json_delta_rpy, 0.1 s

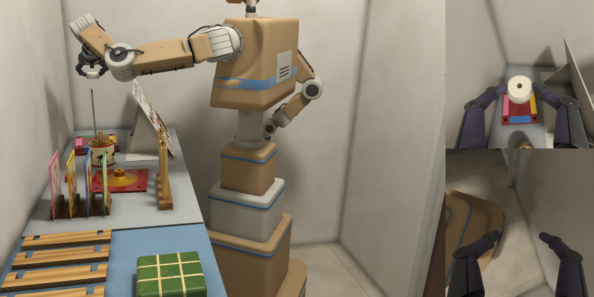R 115 -332 612, 40 -1 -92, 25 -96 12, 69, tips 0 -43 146, 0 42 147. L 602 198 1099, 53 -59 -62, -75 -67 0, 40, tips 0 29 146, 0 -28 146. Base. Camera -516 1445 1341, 38 -87 -32, -91 -41 2

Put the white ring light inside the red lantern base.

{"right": {"grip": 0.55}, "left": {"grip": 0.21}, "base": {"forward": 6.1, "left": 3.1, "turn_left": -1.0}}
